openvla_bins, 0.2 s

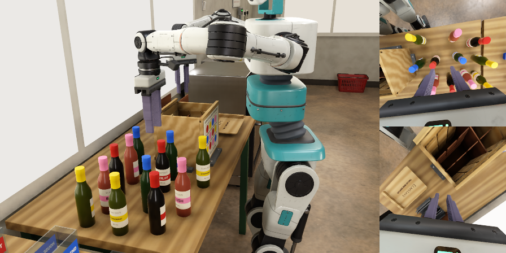R -33 -165 1586, 3 94 33, -93 15 -34, 25. L -113 -3 1095, 3 94 34, -31 33 -89, 50. Base. Camera 614, -3 -94 -34

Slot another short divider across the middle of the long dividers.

127 119 155 129 154 139 50 128 128 128 128 128 128 100 128 128 128
